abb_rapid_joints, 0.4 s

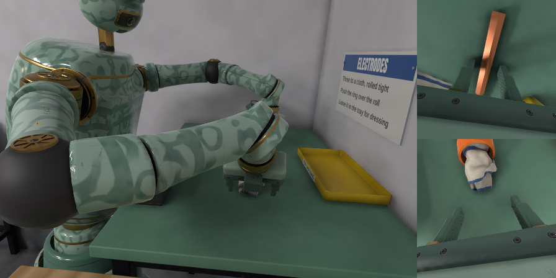R joints 92 64 -77 108 134 -77 -24, 513 -209 908, 7 62 -78, 99 -11 0, 80. L joints 112 27 -102 83 128 -99 20, 591 147 874, 1 1 -100, 90 43 1, 41. Torso joints 207. Base. Camera 446 -752 1184, -5 95 -30, 100 6 3
T_ROB_R: MoveAbsJ [91.8,64.4,-76.6,107.8,133.8,-76.9,-24.4], vmax, fine, tool0;
T_ROB_R: g_MoveTo 80.4;
T_ROB_L: MoveAbsJ [112.0,27.5,-102.1,82.8,127.6,-99.1,20.3], vmax, fine, tool0;
T_ROB_L: g_MoveTo 40.8;
Set_torso [207.4];
Set_base [0.0,0.0,0.0];

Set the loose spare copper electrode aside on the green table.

T_ROB_L: MoveAbsJ [112.3,27.4,-102.1,82.8,127.9,-99.4,20.4], vmax, fine, tool0;
T_ROB_L: g_MoveTo 0.0;
Set_base [0.1,0.0,0.0];
